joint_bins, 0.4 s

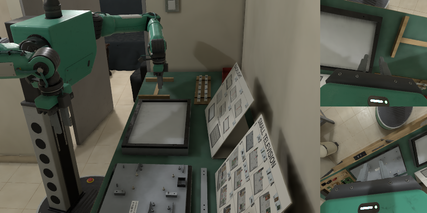R joints 23 105 -17 118 109 -87 26, 401 -499 321, 0 7 -100, 5 100 7, 33. L joints 73 64 -87 130 -104 85 -100, 426 269 135, 1 0 -100, -23 97 -1, 33. Torso joints 725. Base. Camera 1009 -1196 814, -33 83 -46, 94 35 -5

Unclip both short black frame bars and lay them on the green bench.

147 88 101 123 107 124 145 76 128 128 128 128 128 128 128 78 127 128 128 128
